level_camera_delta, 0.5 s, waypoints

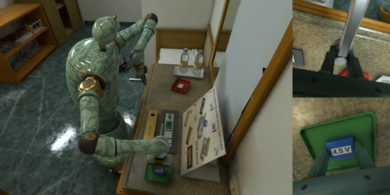R 33 905 417, -1 100 -2, 99 1 -16, 51. L -39 802 1001, 23 97 -4, 16 0 99, 22. Base. Camera 930, -2 69 72, 100 3 0

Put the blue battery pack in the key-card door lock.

R501471504500511499490 L500500500500500500478 B500500500
